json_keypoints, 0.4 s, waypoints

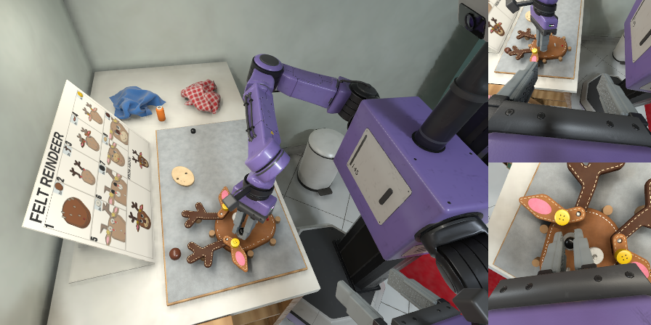R 461 46 58, 25 27 -93, 72 -69 0, 17. L 301 253 240, 17 -82 -55, -98 -8 -18, 94. Base. Camera 539 332 661, -15 -63 -76, -98 17 6
{"right": {"points": [430.0, 13.2, 169.6, 447.0, 58.4, 58.2, 474.1, 32.7, 58.1]}, "left": {"points": [280.0, 351.2, 306.1, 245.0, 248.6, 229.4, 356.7, 258.3, 250.1]}, "base": [0.0, 0.0, 0.000]}

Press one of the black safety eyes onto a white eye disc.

{"right": {"points": [432.4, 14.2, 168.1, 451.4, 55.8, 56.2, 472.0, 36.3, 56.1]}, "left": {"points": [282.2, 351.3, 305.6, 247.1, 248.6, 229.0, 358.8, 258.3, 249.5]}, "base": [0.3, 0.0, 0.001]}
